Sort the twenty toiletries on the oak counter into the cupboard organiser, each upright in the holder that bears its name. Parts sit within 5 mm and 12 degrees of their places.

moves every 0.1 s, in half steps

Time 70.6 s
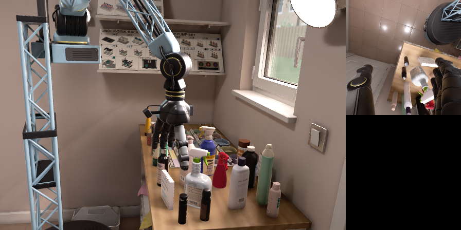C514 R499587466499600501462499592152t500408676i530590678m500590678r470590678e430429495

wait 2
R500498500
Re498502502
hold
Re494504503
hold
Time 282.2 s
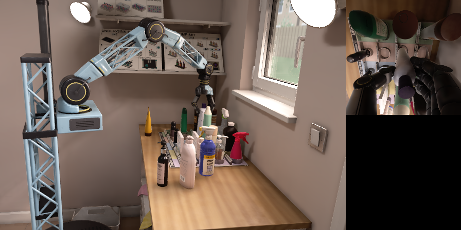C514 R550610701501600500599499515038t500471675i530525677m500532678r470528678e468487639

hold
hold
hold
R497500505501498494500i500495499m500484496r500487496
R493504507501496492500
R493510505501496494500
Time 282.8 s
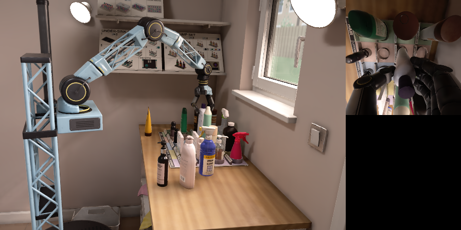C514 R549610702504600500599496516038t500471675i530525677m500531678r470528678e466485639

R498518502
R502526500
R500528500
R498526500
R500520500
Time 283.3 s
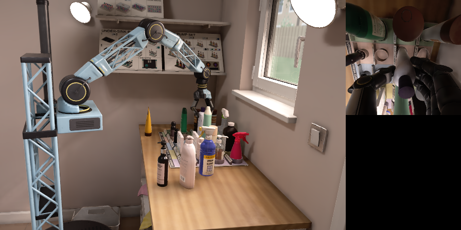C514 R549617702505600501598495517038t500471675i530525677m500531678r470528678e467488641

R500512500
R500506500
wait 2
Rt500510497i500498499m500492498r500493498
Rt500501500i500499500m500499500r500499500
Rt500499500i500501500m500501500r500501500
hold
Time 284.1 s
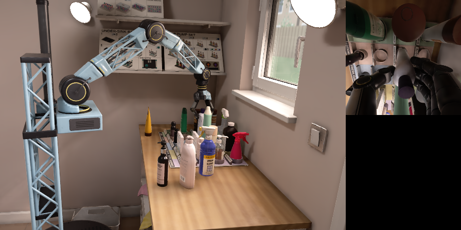C514 R549618702505600501598495517041t500469675i530525677m500533678r470529678e468488641

Rt500499500i500502500m500501500r500501500
Rm500501500r500501500
Rt500495500i500506500m500505500r500505500
Rt500490500i500511500m500508500r500510500
Rt500487500i500514501m500510500r500512500
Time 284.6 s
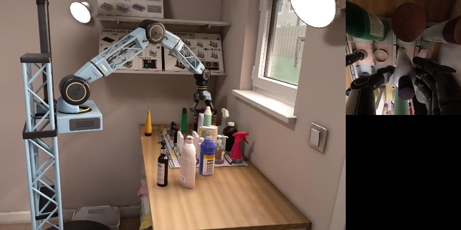C514 R549619702505600501598495517053t500463675i530534677m500539678r470536678e468488641

Rt500487500i500514501m500511500r500512500
Rt500490500i500511500m500509500r500509500
Ri500507500m500505500
Rm500501500
hold
Ri500501500
R500498500
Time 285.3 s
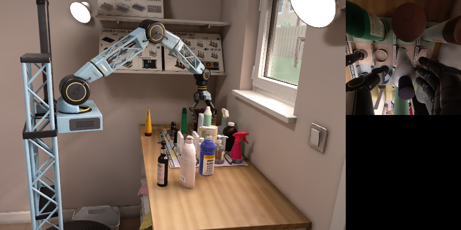C514 R549619702505600501598495517073t500451675i530547678m500548678r470547678e468488641

R498488500
R498468498
R496450499
R498436498
R497428492498498500500
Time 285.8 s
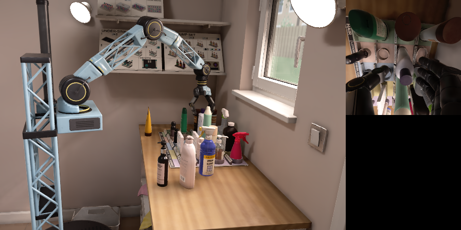C514 R549609702506600501598494517073t500451675i530547678m500548678r470547678e465484639

R494418479496496501500
R491416457496496501500
R489420435496494501500e469450451
R488430419496494501500
R486440407496494501500
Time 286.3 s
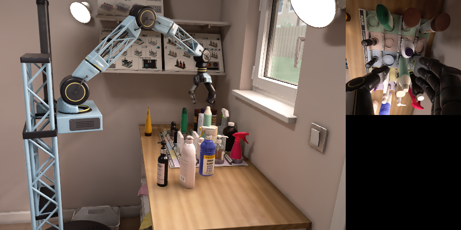C514 R546588688506600498597494522073t500451675i530547678m500548678r470547678e456471629

R483452403494492503500
R480464398494492503500
R480474394494492501500
R477478392494492501500
R476484395492490501500
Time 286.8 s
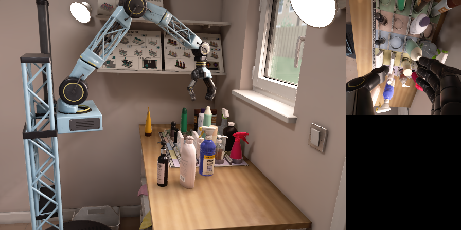C514 R541578661506600495595496530073t500451675i530547678m500548678r470547678e445459615

R475490393492490501500
R473492393494492501500
R473492391494492501500
R473496391494492501500
R473500393494490501500
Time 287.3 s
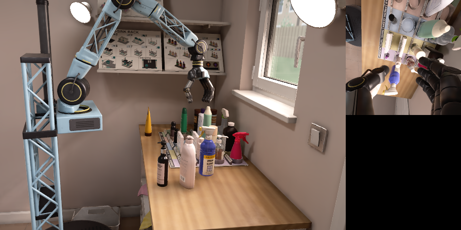C514 R534576632507599490592497538073t500451675i530547678m500548678r470547678e434451604

R471500393492490501500
R471500393492492499500
R474502395494492499500
R473504393494492499500
R471504393494494501500
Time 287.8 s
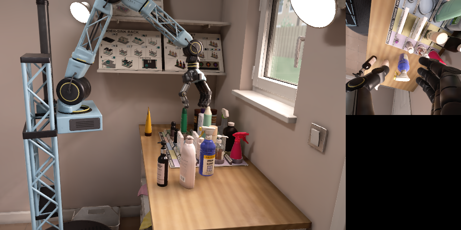C514 R527577603509599486589499546073t500451675i530547678m500548678r470547678e424446597

R471506393496494501500
R473508393496494499500
R473510393496494499500
R474516395496494499500
R474522395
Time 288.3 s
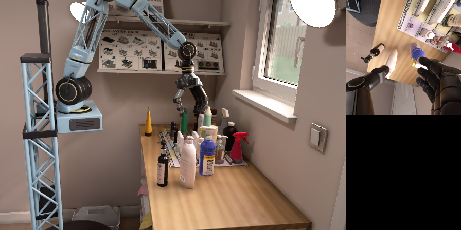C514 R519580574510598483586500551073t500451675i530547678m500548678r470547678e418444590

R476530399e504504467
R480542406498500500500e514508465
R485544425
R493536457
R497522482
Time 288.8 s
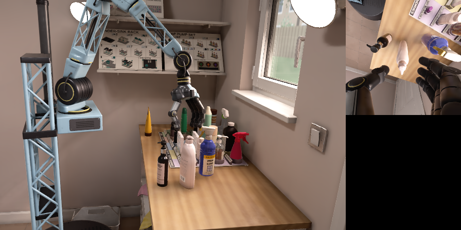C514 R515590552510598483586500552073t500451675i530547678m500548678r470547678e422446582

R499512494
hold
hold
hold
R503524495t500503500i500497500m500496500r500497500
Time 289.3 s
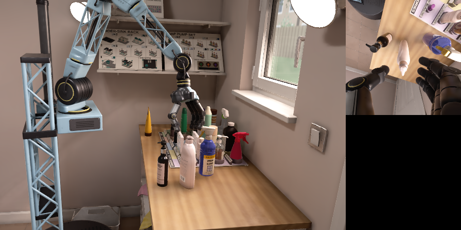C514 R515592551511598482586500552073t500451675i530547678m500548678r470547678e423447582

R506552489i500499500m500499500r500499500
R511576484t500509500i500496500m500496500r500496500
R511584484t500502500i500498500r500498500
R507582485t500505500i500497500m500496500r500497500
R507574485t500498500i500499500m500499500r500499500
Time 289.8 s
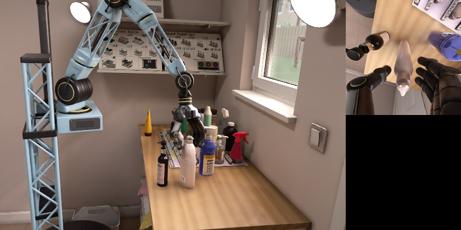C514 R517612547510598483586501552063t500457675i530544678m500543678r470544678e437454578

R504556489
R503536493
R502516498
hold
hold
hold
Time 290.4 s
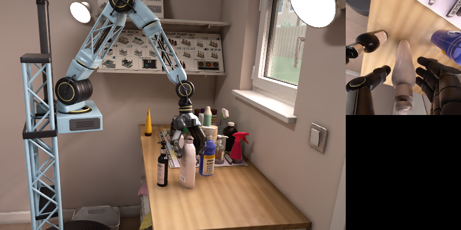C514 R518619546510598482586500552065t500455675i530544678m500543678r470543678e444458576

Rt500503501i500496500m500496500r500497500
Rt500507501i500493500m500493500r500493500
Rt500510500i500490500m500490500r500490500
Rt500512500i500489500m500489500r500489500
Rt500512500i500488500m500488500r500488500
Rt500501500i500488500m500500499r500488500
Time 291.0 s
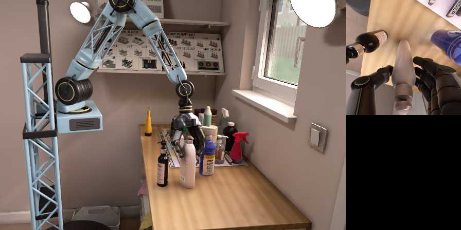C514 R518619546510598482586500552047t500464676i530531678m500535679r470531678e444458576

Rt500505498i500500499m500496498r500500499
Rt500514496i500497498m500491497r500500499
Rt500523493i500494497m500487497r500497498
Rt500523493i500490497m500486497r500493498
Rt500523493i500488497m500483497r500492498
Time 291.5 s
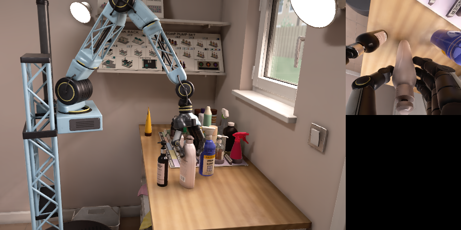C514 R518619546510598482586500552045t500467676i530531678m500535678r470528677e444458576

Rm500483496r500492498
R500484500
R500456500
R500420500500502500500
R498386502
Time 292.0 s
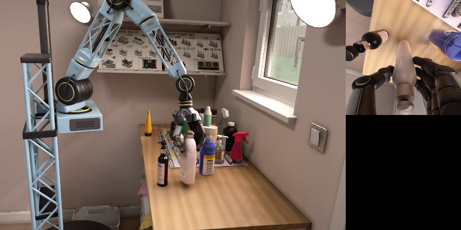C514 R518611546510598482586500551045t500467676i530530678m500535678r470527677e438455577

R499368508500504500500
R500364514500504502500
R504364522500504502500
R507366529500506502500
R509370541500506500500
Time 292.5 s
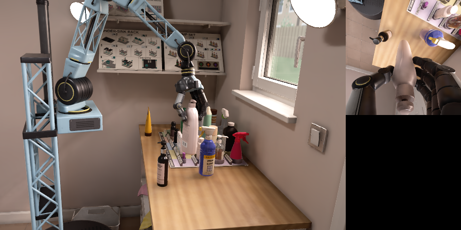C514 R519575550510598482588500548045t500467676i530530678m500535678r470527677e417444584

R510378557500506500500
R515392575
R521412596500506502500
R525432611500506502500
R527450623500506500500
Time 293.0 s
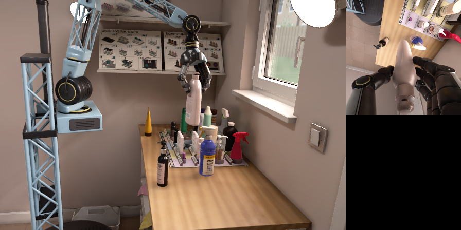C514 R523550572509598481590500544045t500467676i530530678m500535678r470527677e409441591

R528464627500506500500
R528472629502506500500
R530478629502506500500
R530482629502506500500e543512517
R531486631500506500500
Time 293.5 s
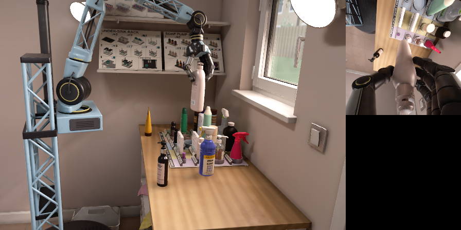C514 R531543607508598481592500538045t500467676i530530678m500535678r470527677e416443597

R532490628502508500500
R531492631502506500500
R530494629502506500500
R530496629500506500500
R532498628500506498500
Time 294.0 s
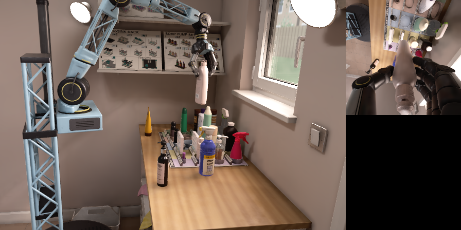C514 R539541641506598480595501532045t500467676i530530678m500535678r470527677e432450607

R532500628502506498500
R532502628502506498500
R536508628502506500500
R538514627502506500500
R539520621500506498500
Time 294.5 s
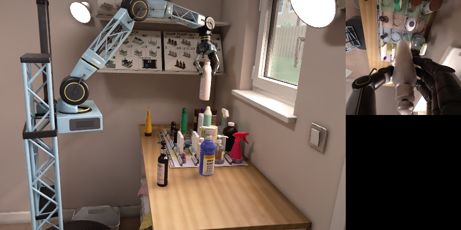C514 R549543676505598480597500526045t500467676i530530678m500535678r470527677e450465625

R540524613500504498500
R542532602502504498500
R545546586502504498500e545586584
R547556573502504500500e532592592
R548570553500504498500e530590578
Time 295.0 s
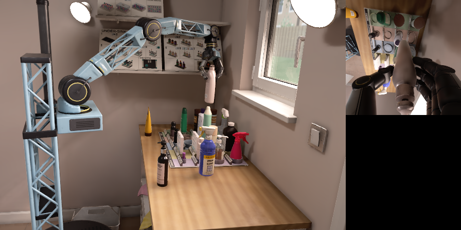C514 R561554702504598480598501521045t500467676i530530678m500535678r470527677e464489649

R550588530500504498500e534584547
R550602506502504498500
R546606494502504498500
R537602492500504498500
R530598495
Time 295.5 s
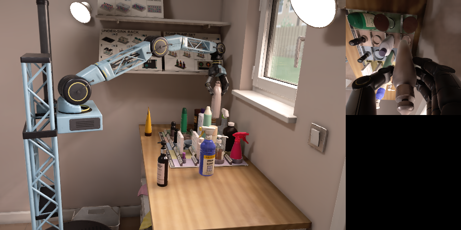C514 R572581706504598479598500517045t500467676i530530678m500535678r470527677e473509657

R521594494502502498500
R515592495502504498500
R509574494
R504554497
R500526498
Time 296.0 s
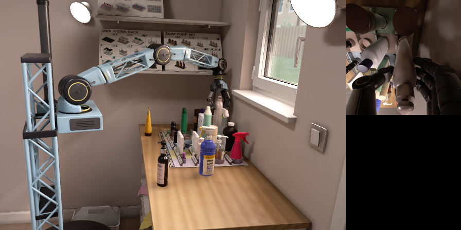C514 R576604705504598479599499515045t500467676i530530678m500535678r470527677e477519658

R500506498
hold
hold
hold
hold
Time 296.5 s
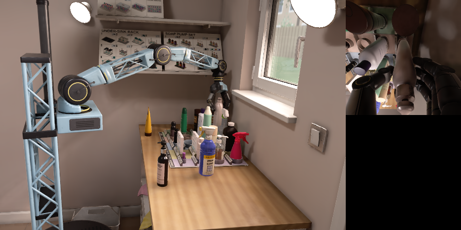C514 R576605705504598479599499515045t500467676i530530678m500535678r470527677e477519658

R496504499500496500500
R493514497500494500500
R494522499
R498524500
R500526500
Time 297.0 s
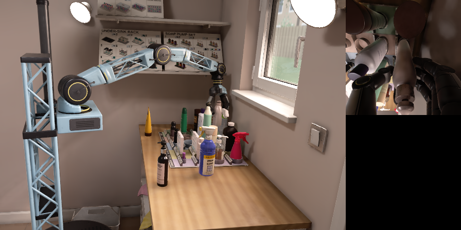C514 R576611705505598479598499518045t500467676i530530678m500535678r470527677e477518658

R500526498
R498522498
R498516500
R498510500
R500504500
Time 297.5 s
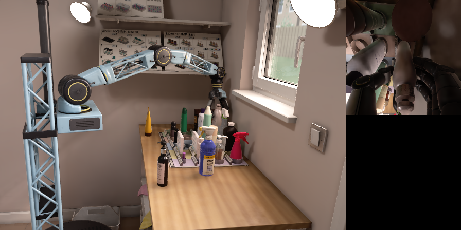C514 R575617705505598479598499518045t500467676i530530678m500535678r470527677e478521658

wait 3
R500500498t500511497i500494499m500491498r500496499
R500498498t500501500i500499500m500499500r500499500
Rt500499500i500501500m500501500r500501500
Rr500501500
Rt500500499i500501500m500501500r500502500
Rt500500499i500501500m500501500
Rt500496500i500506500m500505500r500505500
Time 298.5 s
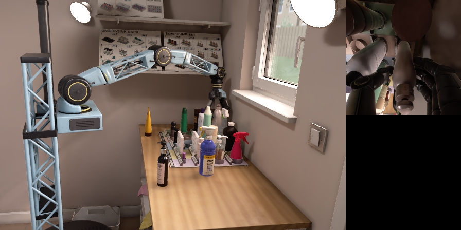C514 R575617705505598480598499518050t500464676i530532678m500537679r470529677e478521658

Rt500491500i500511499m500507499r500511500
Rt500488500i500512499m500510499r500514500
Rt500489500i500511500m500509500r500514501
Rm500506500
Rm500502500r500505500
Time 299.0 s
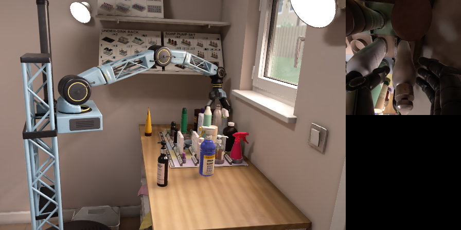C514 R576617705505598480598499518073t500452676i530547678m500548678r470546678e478521658

Ri500501500m500499500
hold
hold
hold
R498486502
R497466509
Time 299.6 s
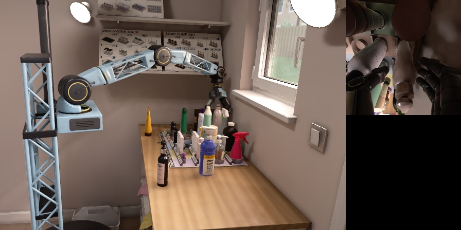C514 R575615705505598480598499518074t500451676i530547678m500548678r470547678e478520658

R496444513500498500500
R496430515
R494418511502492500500
R487412504502486500500
R478414490502482502500
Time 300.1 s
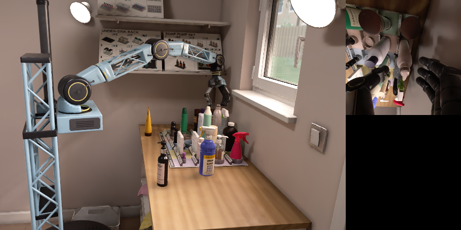C514 R573594708507598481597498526074t500451676i530547678m500548678r470547678e474512657

R467426473502480502500
R463436460502478502500e468402445
R456446445502476502500e466400433
R452460433503476504500
R450468423503472504500
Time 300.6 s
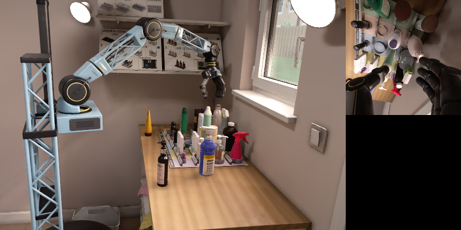C514 R562580694509598485589499546074t500451676i530548678m500548678r470547678e464485643

R452472411503468504500
R456476398503466504500
R463482393503464506500
R470486394503464506500
R473488393503464506500
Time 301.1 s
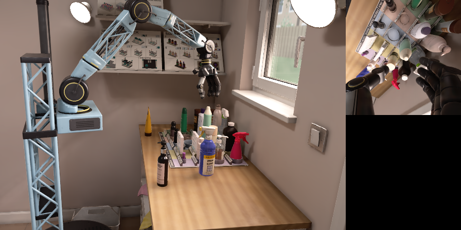C514 R552575667511599492568499573074t500451676i530548678m500548678r470547678e452465621

R475490393503464506500
R477492392503464506500
R481494392501462506500
R481496392501462508500
R484498393501464508500
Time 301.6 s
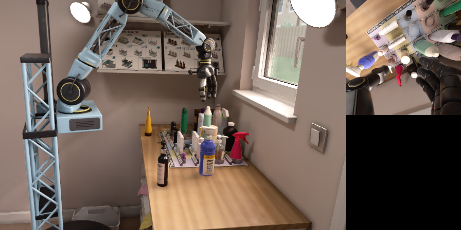C514 R546574638508600498538499592074t500451676i530548678m500548678r470547678e443456602

R485500389501464506500
R487502389501464506500
R489506388499464506500
R493510390499464506500
R495514389499466504500e498504443
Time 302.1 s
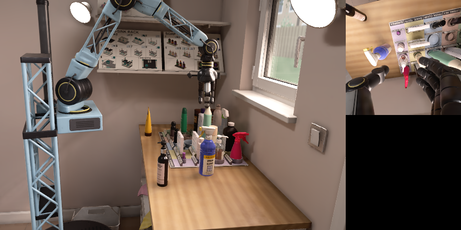C514 R543575608503600500505499600074t500451676i530548678m500548678r470547678e439454587

R499518389499470504500
R501524390499472504500
R505536400499472504500
R504548408499476504500
R502550429498482502500
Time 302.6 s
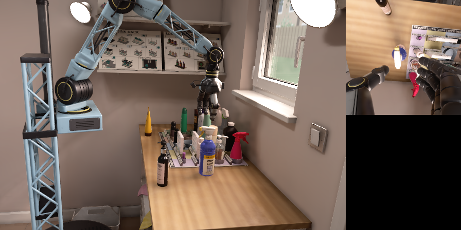C514 R543585581499600501479499598074t500451676i530547678m500548678r470547678e442458573

R501544461498488500500
R500528488498494500500
R500514498
hold
hold
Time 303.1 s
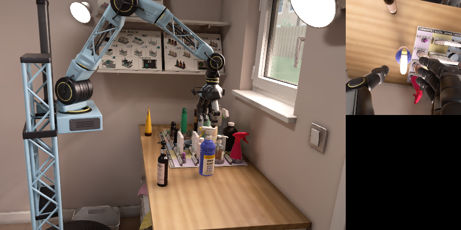C514 R543590577499600500475500597074t500451676i530548678m500548678r470547678e445460570

R500498502500498500500
R500500500
hold
R498512500t500504500i500497500m500496500r500497500
R498534502t500507500i500493500m500493500r500493500
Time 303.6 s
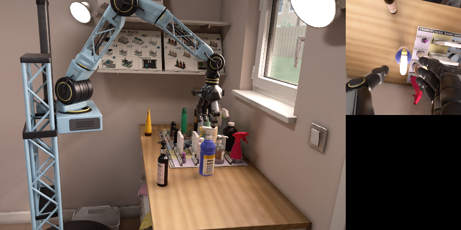C514 R543592578499600500474500597071t500452676i530546678m500546678r470546678e446461570

R500546502t500510500i500490500m500490500r500490500
R500542500t500512500i500488500m500489500r500488500
R500528500t500512500i500488500m500488500r500488500
Rt500512500i500489500m500489500r500489500
Rt500506499i500497499m500496499r500497499
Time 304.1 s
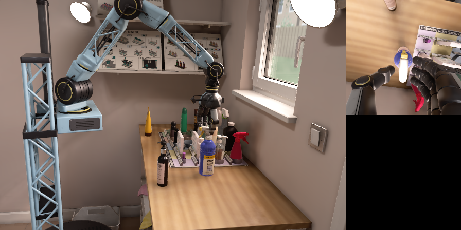C514 R543600578499600500474500597039t500467676i530530678m500530678r470530678e450464569

Rt500501500i500499500m500499500r500499500
R498500500t500501500i500498500m500498500r500498500
Rt500504500i500496500m500495500r500496500
Ri500495500r500496500
Rt500504500i500495500m500495500r500496500
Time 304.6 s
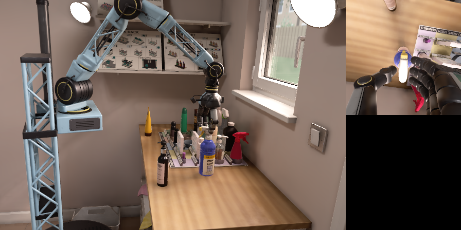C514 R543600578499600500474500597031t500471675i530526678m500526678r470527678e450464569

Rt500504500i500496500m500495500r500496500
Rt500504500i500496500m500495500r500496500
Rt500504500i500496500m500495500r500496500
Rt500504500i500496500m500495500r500496500
Rt500504500i500496500m500499500r500496500
